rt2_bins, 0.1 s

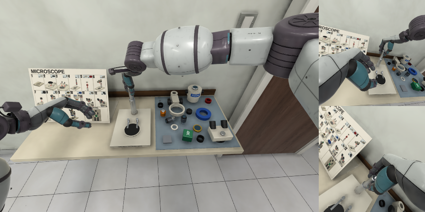R 820 115 924, 0 1 -100, 93 36 1, 14, tips 21 40 153, 34 76 155, 8 73 154. L 594 252 960, 11 -70 -70, -99 -15 0, 32, tips 21 -32 153, 33 -84 155, 9 -84 154. Base. Head -3 43. Camera 232 -5 1351, 73 -4 -68, -5 -100 0

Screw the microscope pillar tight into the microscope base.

0 128 128 127 127 128 92 254 128 128 128 128 128 128 128 128 128 128 128 128 128 128 128 186 128 128 128 128 128 128 128 128 128 128 128 128 128 128
